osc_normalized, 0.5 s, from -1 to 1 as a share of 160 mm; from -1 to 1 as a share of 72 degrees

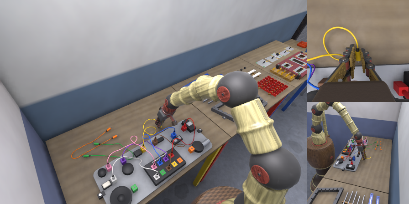R 651 54 867, 27 6 -96, 23 -97 0, 13. Base. Camera 31 411 1755, 64 -31 -70, -38 -92 6

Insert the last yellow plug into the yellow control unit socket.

[0.054, -0.331, -0.039, 0.000, 0.000, 0.000, 0.82, 0.000, 0.000, 0.000]
